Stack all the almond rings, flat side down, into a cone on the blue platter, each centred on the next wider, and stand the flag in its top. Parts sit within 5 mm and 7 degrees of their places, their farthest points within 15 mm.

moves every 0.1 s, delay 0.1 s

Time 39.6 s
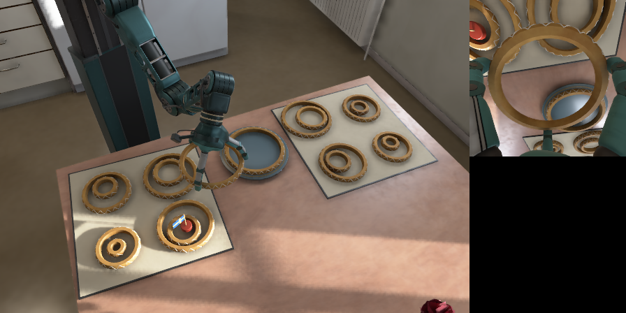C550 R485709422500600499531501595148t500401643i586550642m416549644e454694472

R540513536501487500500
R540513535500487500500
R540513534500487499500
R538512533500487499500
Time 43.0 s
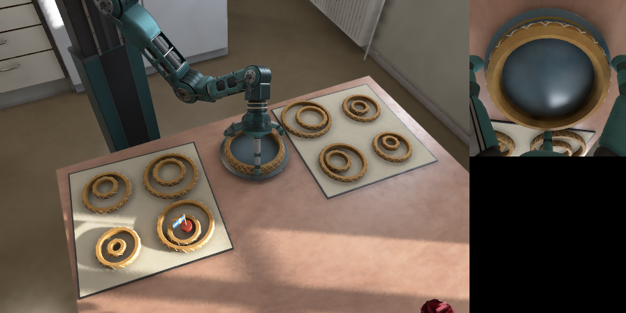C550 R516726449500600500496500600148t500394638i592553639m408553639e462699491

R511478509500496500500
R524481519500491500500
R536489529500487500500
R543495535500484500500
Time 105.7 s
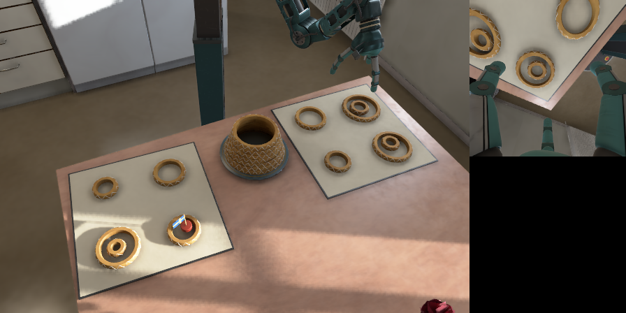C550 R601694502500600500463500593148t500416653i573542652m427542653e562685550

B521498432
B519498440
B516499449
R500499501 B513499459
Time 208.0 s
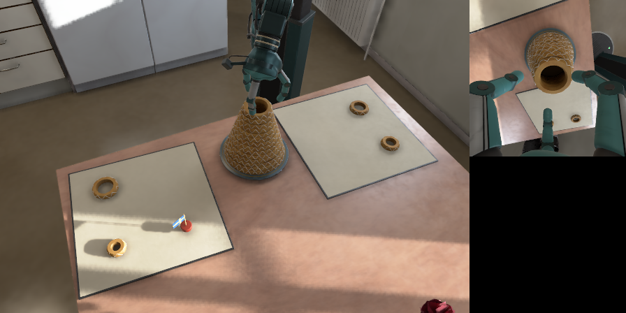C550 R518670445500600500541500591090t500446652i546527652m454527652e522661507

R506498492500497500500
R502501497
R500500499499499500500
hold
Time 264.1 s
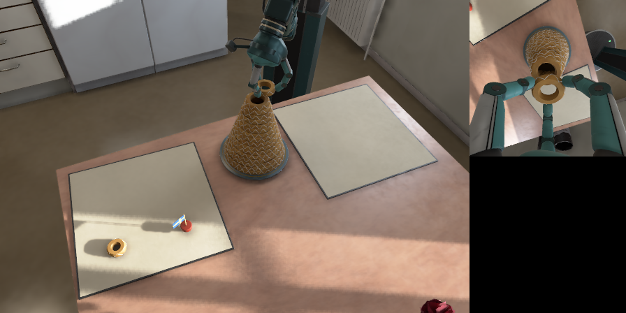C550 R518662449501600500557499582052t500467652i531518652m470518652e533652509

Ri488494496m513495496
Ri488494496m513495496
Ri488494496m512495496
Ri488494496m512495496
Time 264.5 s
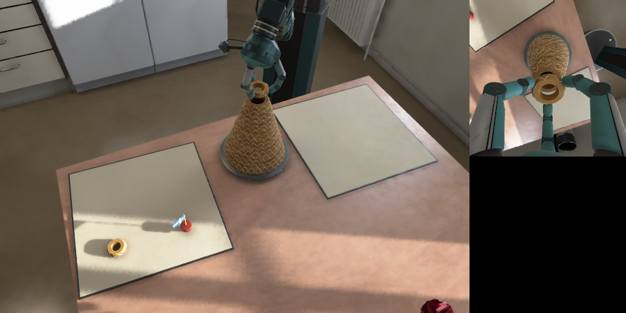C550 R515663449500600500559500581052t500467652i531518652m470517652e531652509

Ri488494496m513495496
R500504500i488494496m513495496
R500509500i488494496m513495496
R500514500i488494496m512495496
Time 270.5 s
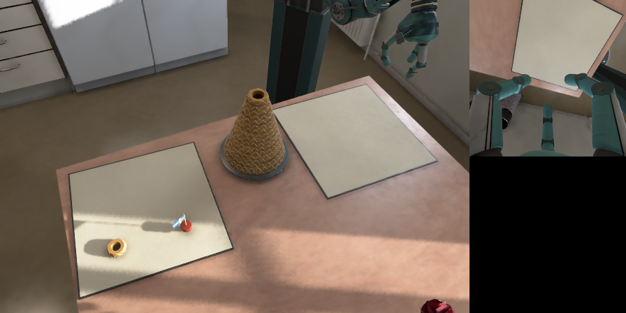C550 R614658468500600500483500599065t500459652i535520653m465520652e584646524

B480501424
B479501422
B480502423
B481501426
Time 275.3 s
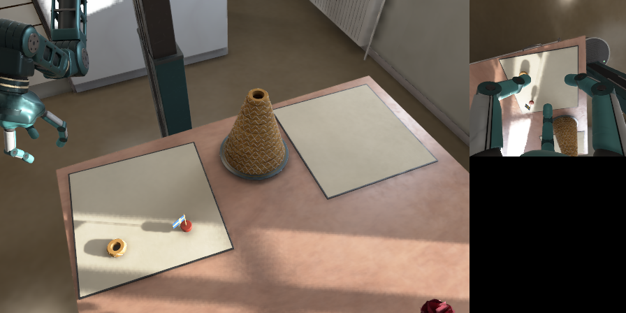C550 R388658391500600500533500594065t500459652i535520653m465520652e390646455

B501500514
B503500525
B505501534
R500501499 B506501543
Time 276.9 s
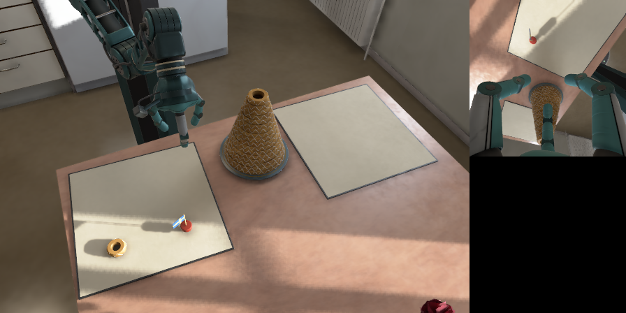C550 R471658406500600500469500595065t500459652i535520653m465520652e434646457

B509501572
B509501567
B508501560
B507501553
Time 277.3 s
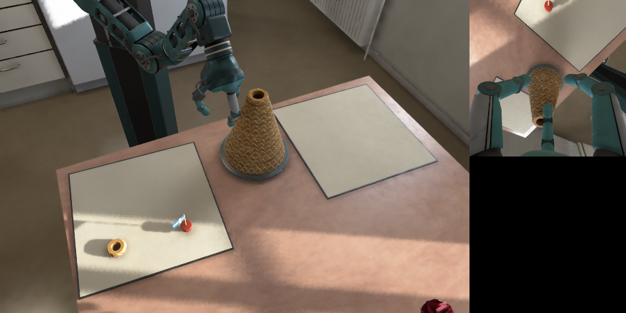C550 R495658422500600500450500586065t500459652i535520653m465520652e447646464

B506501545
B505501536
B503501527
R499499499 B502501518
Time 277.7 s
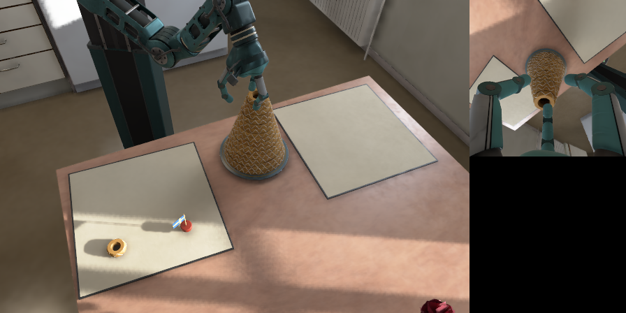C550 R507658435500600500438500579065t500459652i535520653m465520652e454646470

R498499499
hold
hold
R500500500
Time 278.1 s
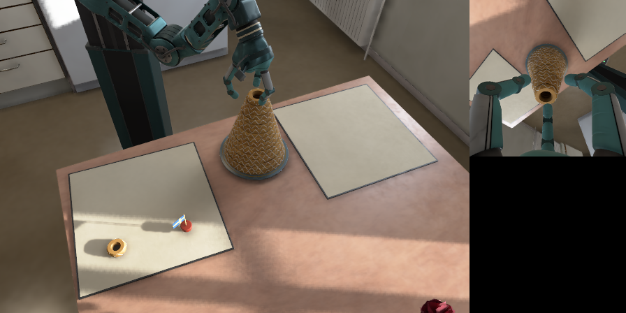C550 R510658438500600500436500577065t500459652i535520653m465520652e456646471

hold
hold
hold
hold
R497499498 B500500500
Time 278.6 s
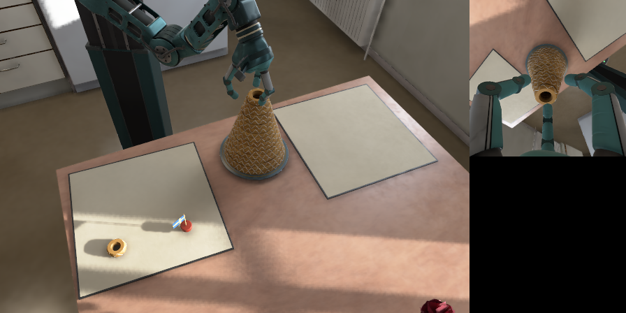C550 R510658438500600500436500577065t500459652i535520653m465520652e456646471

R494499495500501500500
R486501489500504500500
R477504482500506500500
R468510474500508500500
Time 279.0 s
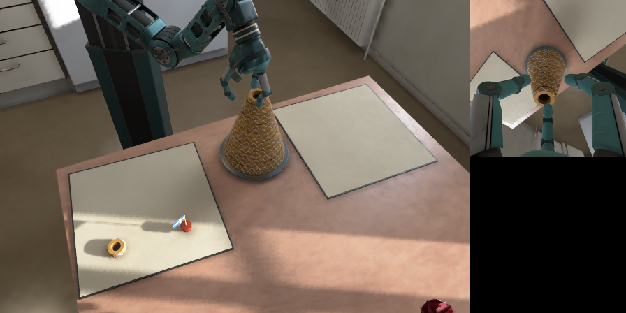C550 R507658435500600500438500578065t500459652i535520653m465520652e454647470

R462517470500509500500
R461523469500510500500
R462526470500510500500
R463529471500510500500
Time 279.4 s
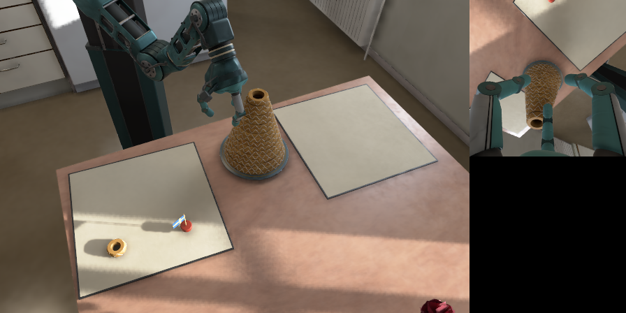C550 R492664423500600500448500586065t500459652i535520653m465520652e445655464

R464530472500510501500
R464530471500511501500
R464530471500511500500
R463530471499510500500
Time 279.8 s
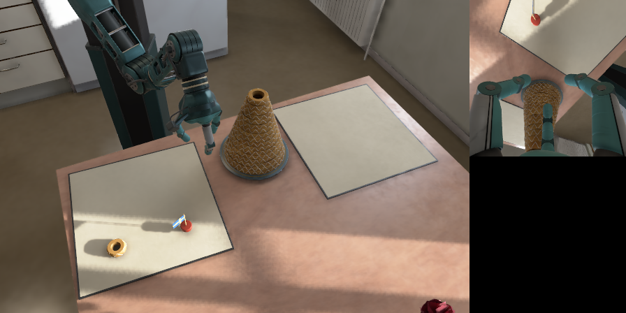C550 R477677411500600500462500593065t500459652i535520653m465520652e434663460

R463529471499510500500
R463528471500511500500
R463528470500511500500
R463527470499511501500
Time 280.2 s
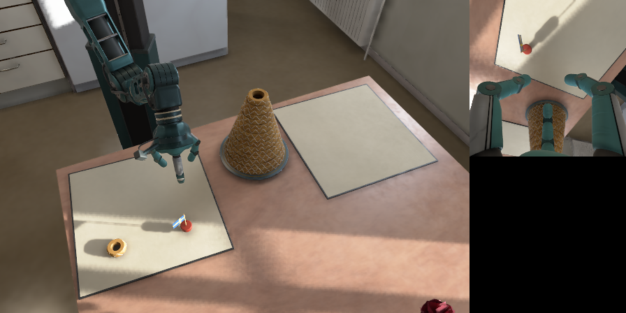C550 R461689398500600500477500597065t500459652i535520653m465520652e423669458

R462528470499511501500
R462527470500510500500
R462527470500510500500
R463526470499510500500
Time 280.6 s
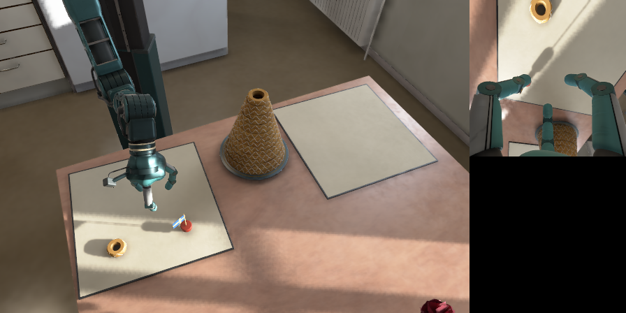C550 R445701385500600501493499600065t500459652i535520653m465520652e414671455

R463526470499510500500
R463525471499509500500
R464524472499509500500
R469520476499508500500
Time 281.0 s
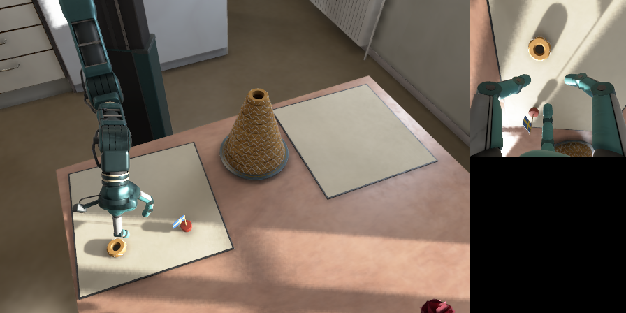C550 R429713372500600501507499600065t500459652i535520653m465520652e408669449

R476515481499506500500
R486509488
R493505494
hold
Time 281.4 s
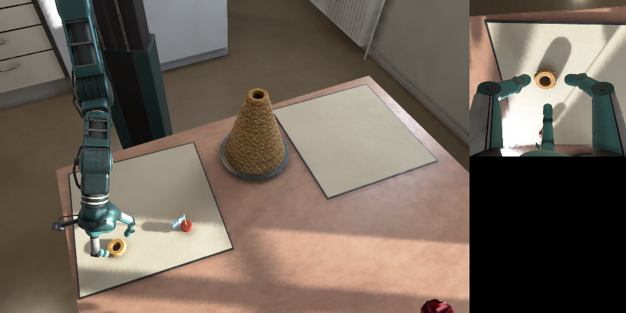C550 R419720364500600500516500599065t500459652i535520653m465520652e404666444

R500500500500501500500
hold
hold
R504504501
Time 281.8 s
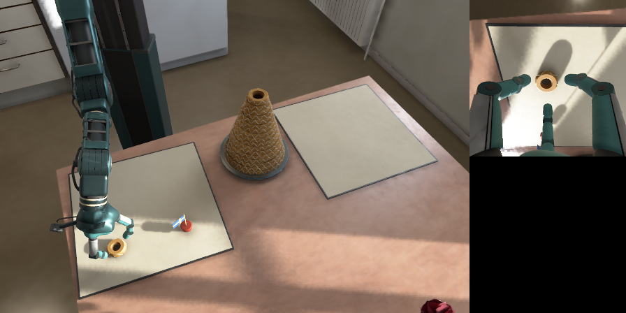C550 R418720363500600500517500599065t500459652i535520653m465520652e404665444

R507509501
R506517500
R502522499
R500519500
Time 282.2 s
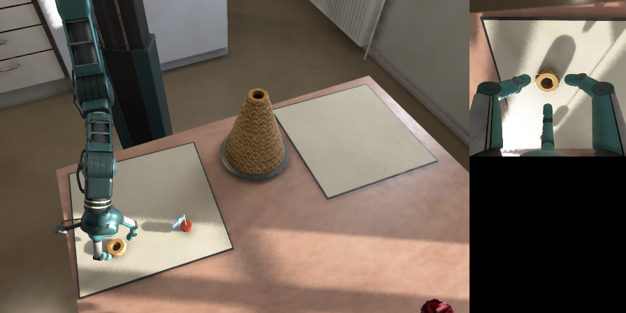C550 R420724363500600500517500599065t500459652i535520653m465520652e405665444

R499511500
R500504500
R500501500
hold
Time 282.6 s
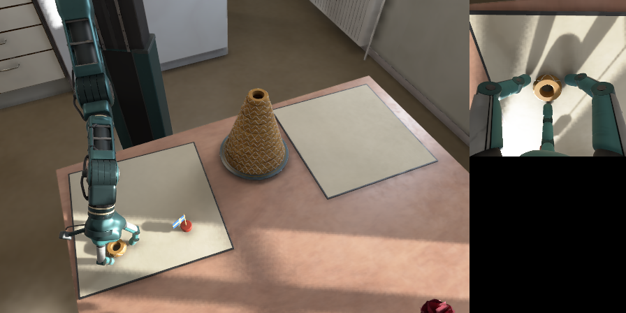C550 R420729363500600500517500599065t500459652i535520653m465520652e405665444

hold
Rt500504501i495497500m504498501
hold
Rt500505500m504498500
Rt500506500i495497500m505497500
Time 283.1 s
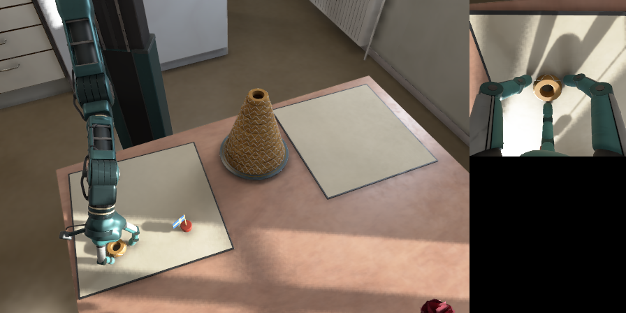C550 R420729363500600500517500599059t500462653i532519653m467519653e405665444

Rt500506500i495497500m505497500
Rt500505500i495497500
Rt500500499i499500500m505497500
Rt500502499i498499499m502499499
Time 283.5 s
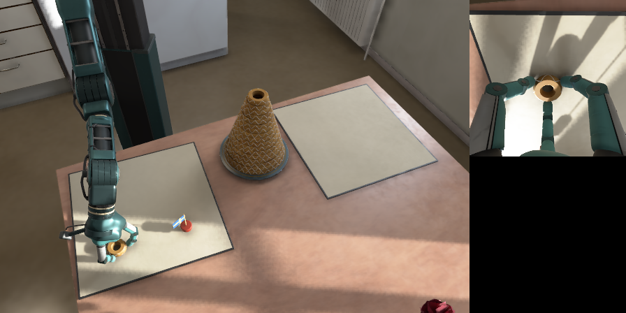C550 R420729363500600500517500599049t500467653i529517653m472516653e405665444

Rt500507498i493496498m506497498
Rt500511497i488493496m510494496
Rt500512496i485491494m513493495
hold
Rt500511497
Ri487492495
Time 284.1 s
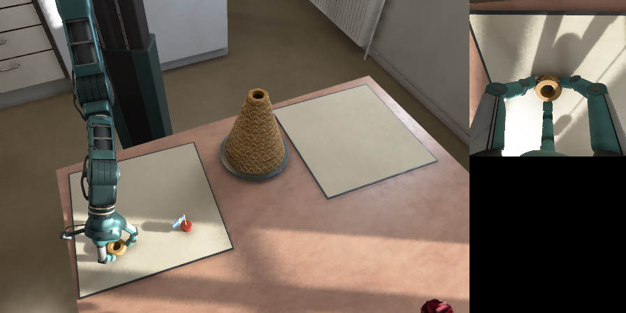C550 R420729363500600500517500599045t500469652i527516652m474515652e405665444

hold
hold
R500497500
R501493501
R505484504500499501500
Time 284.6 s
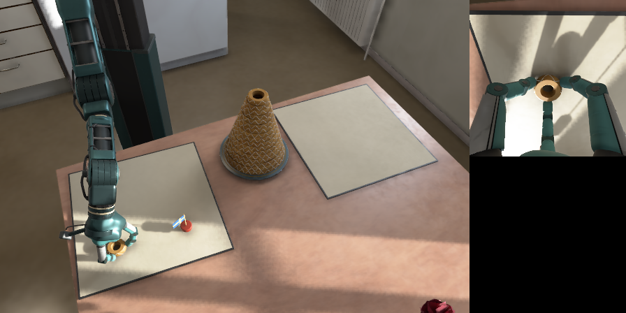C550 R420729363500600500517500599045t500469652i527516652m474515652e405665444

R511477510500497501500
R522473520500494500500
R531472528500492500500
R536473533501491500500
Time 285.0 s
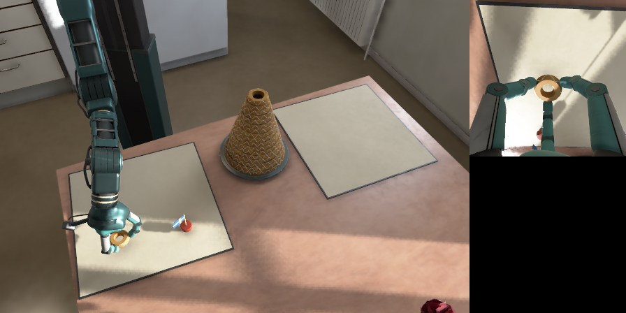C550 R425720367500600500512500599045t500469652i527516652m474515652e406668448

R538474534501491500500
R539474534501490500500
R539474534501489500500
R539474534501489500500
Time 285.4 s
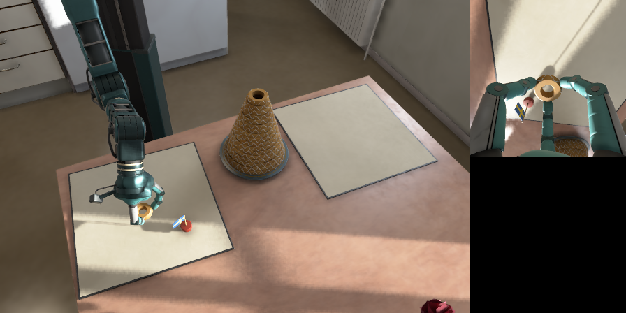C550 R441709382500600499499501600045t500469652i527516652m474515652e412672455

R539474534501489500500
R538473534500489500500
R538473533500489500500
R537472533501489500500
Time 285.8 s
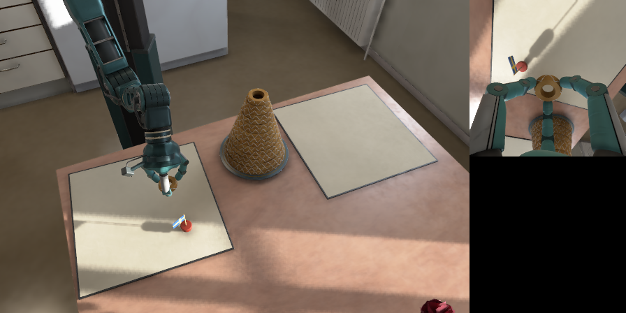C550 R457698397500600499482501598045t500469652i527516652m474515652e420672460

R537471532501489500500
R537470532501489500500
R537470532501490500500
R536469532501490500500
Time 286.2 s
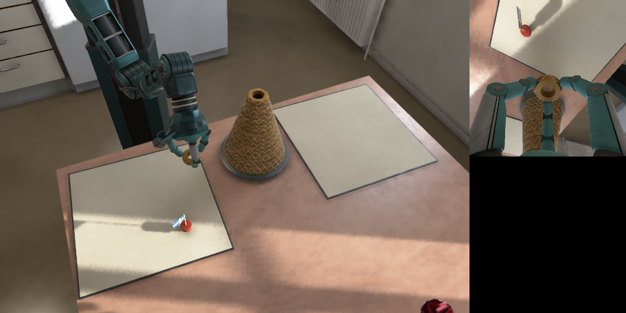C550 R473685411499600500466500594045t500469652i527516652m474515652e430668463

R535468532500489500500
R535468532500489499500
R536469532501490499500
R537470532501490500500
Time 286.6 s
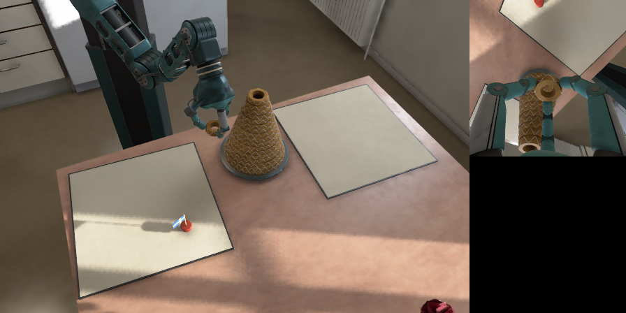C550 R488672425500600499452500588045t500469652i527516652m474515652e441661466

R538473533500489500500
R538478534500489500500
R538484535500490500500
R534492530500492500500
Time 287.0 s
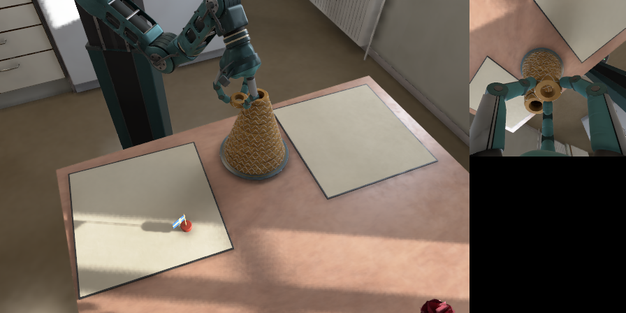C550 R504661439499600500439500579045t500469652i527516652m474515652e453651472

R527499524500493499500
R516503515501496499500
R508502507501498499500
hold
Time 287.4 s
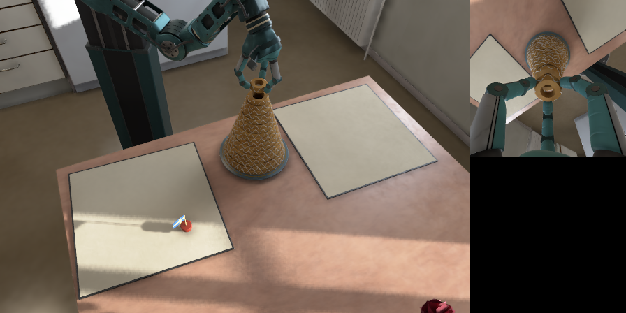C550 R516659450499600500431500573045t500469652i527516652m474515652e458646478

R500500500
hold
hold
R498504499
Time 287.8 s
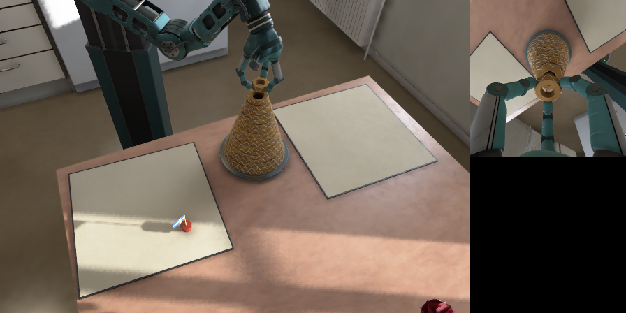C550 R517659450500600500431500572045t500469652i527516652m474515652e458646478

R496508498
R496513498
R497515498
R499512499
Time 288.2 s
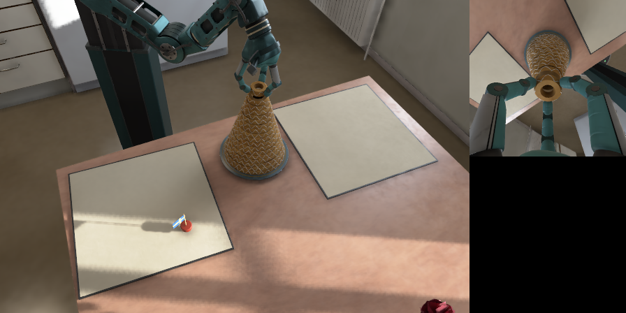C550 R515664450500600500431500572045t500469652i527516652m474515652e457649478

R500507500
hold
hold
hold
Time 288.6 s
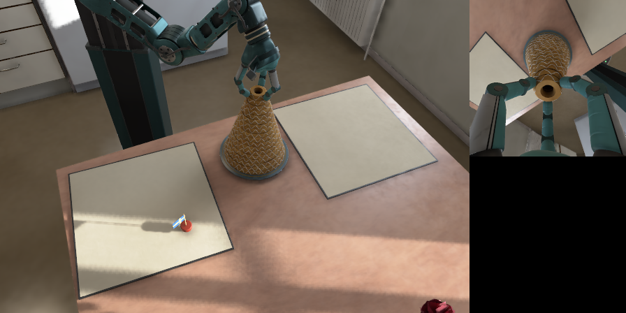C550 R515666449500600500431500572045t500469652i527516652m474515652e456651479

Rt500508498i490494497m510495497
Rt500503499i497498499m503498499
Rt500499500i501500500m499500500
Rt500499500m499501500
Rt500498500i501501500m498501500
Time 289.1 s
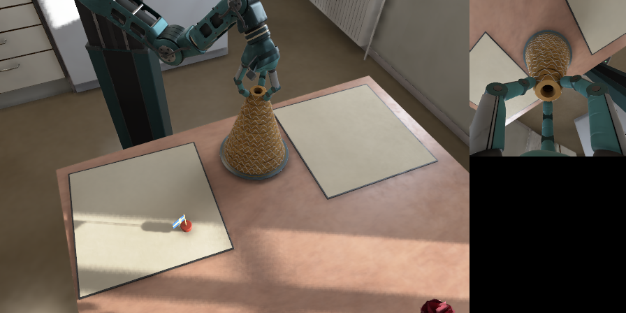C550 R515666450500600500431500572049t500467653i529517653m472516652e456651479

Rt500498500i502501500m498501500
Rt500497500i503502500m497502500
hold
Rt500498500i501501500
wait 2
R500497500
R500493500
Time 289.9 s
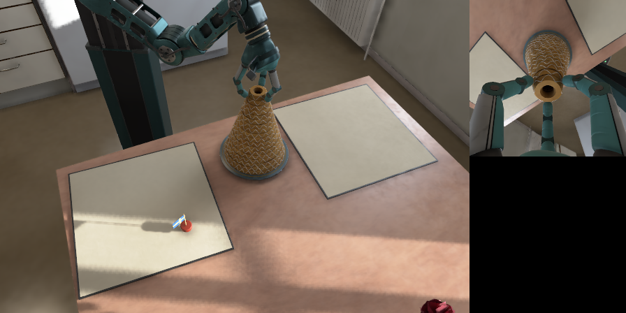C550 R515666449500600500431500572056t500464653i532518653m469518652e456651479

R499485498
R495479494500502500500
R486480481500505500500
R477487468500508500500
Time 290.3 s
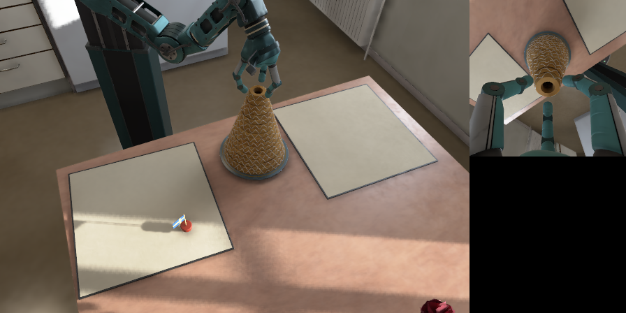C550 R515661448500600500432500573056t500463653i532518653m469518652e457648477

R471497459500510500500
R469506456500511500500
R470516456500511500500
R471523459500511501500
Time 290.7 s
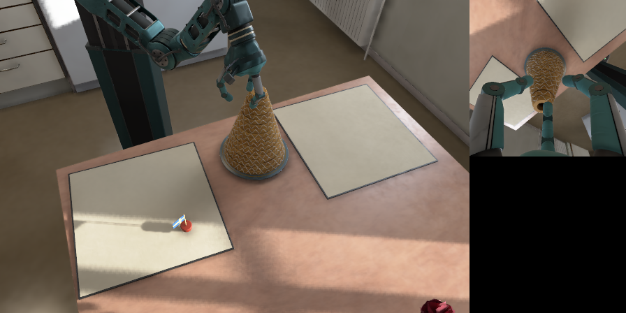C550 R504659433500600500442500582056t500463653i532518653m469518652e453648468

R472528461500511501500
R473531462499510500500
R474532463499509500500
R474533464499509500500
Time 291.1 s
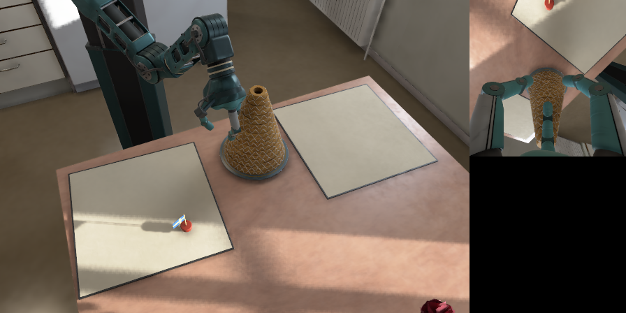C550 R492670415500600500456499590056t500463653i532518653m469518652e444655461

R475535464500509500500
R475536465500509500500
R475535465499509500500
R475535466499509500500
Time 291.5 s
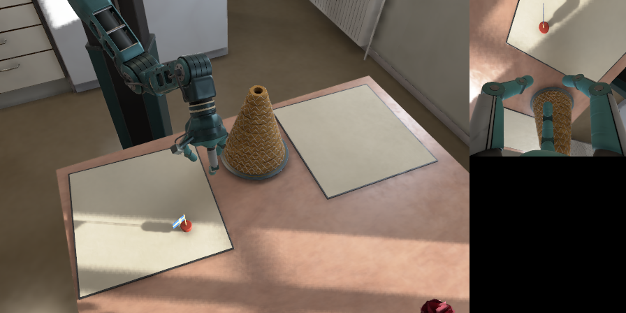C550 R481685400500600501468499595056t500463653i532518653m469518652e435659456

R476535466499508500500
R477534467499507500500
R481530473499506500500
R486523479499505499500
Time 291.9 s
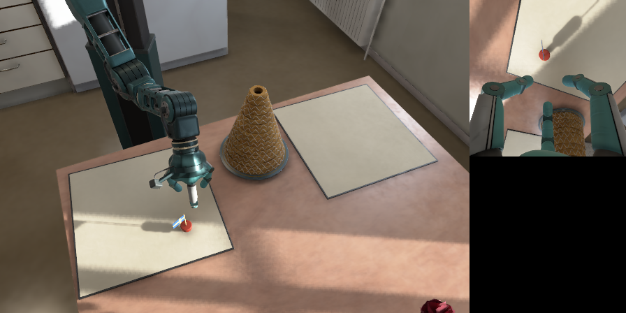C550 R471700385499600500480499598056t500463653i532518653m469518652e428661452

R492514488
R496507495500501500500
hold
R500500500
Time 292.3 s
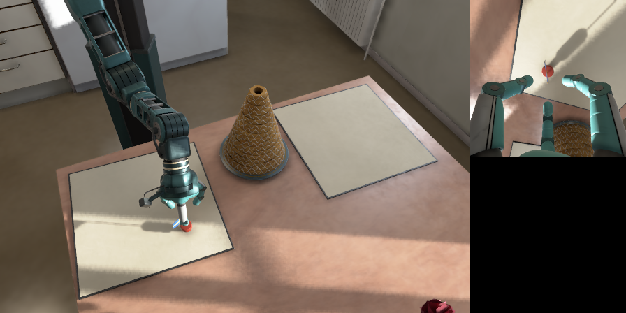C550 R467707379500600500484500599056t500463653i532518653m469518652e426660449

R500500500
hold
R500501500t500503500i497498500m502499500
R500506500t500506500i495497500m504498500
R500514500
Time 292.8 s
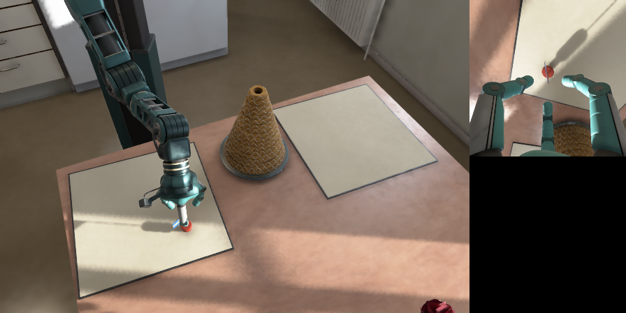C550 R467707379500600500485500599054t500465653i531518653m470518652e426660449

R499526500t500501500i498499500m501500500
R499535500t500505498i494497498m506497498
R500536500t500501500i498499500m502499500
R500530500t500503499i497498499m503498499
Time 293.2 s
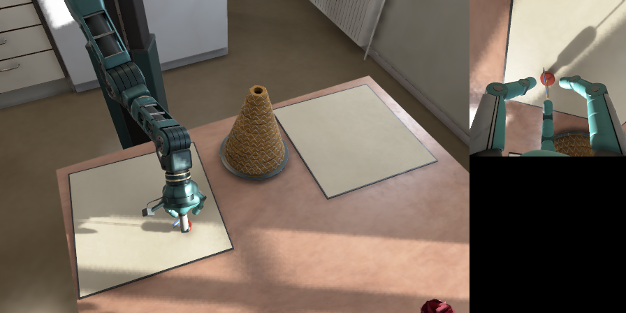C550 R466719379499600501484499599043t500470652i526515652m474515652e425661450

R500520500t500505499i494497498m505497499
R500511500t500499501i501501501m499500501
Rt500498501i502501501
R500501500
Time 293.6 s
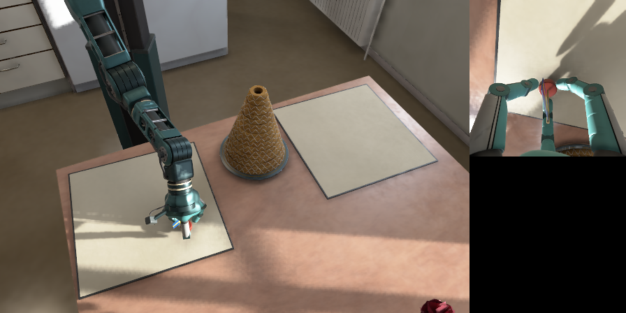C550 R467727379500600500484499599038t500472652i523513652m476514652e426660449

hold
hold
Rt500503500i498499500m503498500
Rt500505500i496498500m505497500
Rt500505500
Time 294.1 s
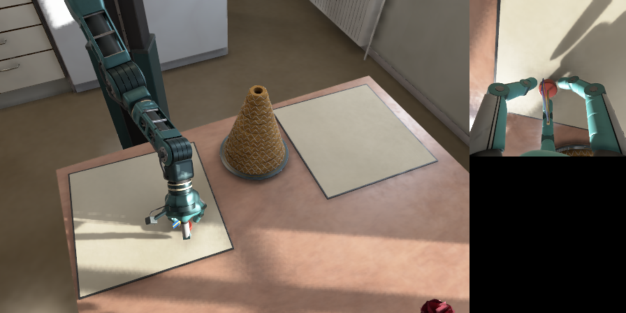C550 R467727379500600500484500599040t500472653i525514652m475514653e426660449

Rt500505500i496498500m505497500
Rt500505500i496497500m505497500
Rt500505500i496497500m505497500
Rt500501500i499500500m501499500
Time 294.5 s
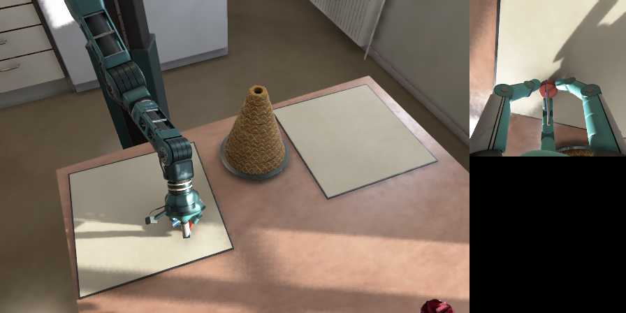C550 R467727379500600500484500599028t500478653i520512653m481511653e426660449

Rt500504498i495497497m506497497
Rt500508496i490494495m510494494
Rt500510495i487492493m513492493
Ri488493494
R500497500
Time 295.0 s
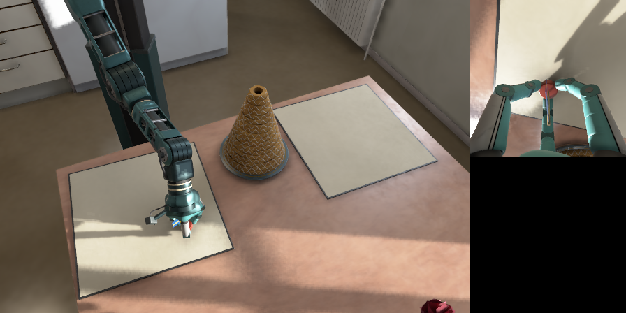C550 R467727379500600500484500599026t500479652i520511652m482510652e426660449

R500492501
R504482506500499500500
R509473513500497500500
R516466523500495500500
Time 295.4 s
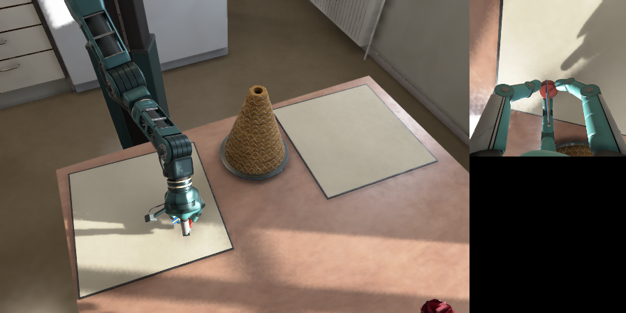C550 R467723380500600500484500599026t500479652i519511652m482510652e426661450

R521464532500494500500
R525463536500493500500
R526464537500492500500
R526464537501491500500
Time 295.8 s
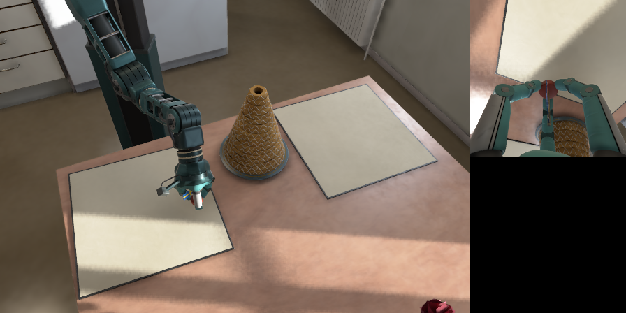C550 R475708392500600499476501597026t500479652i519511652m482510652e428665457

R526464537501492500500
R526463536501492501500
R526462536501492501500
R525460534500492500500
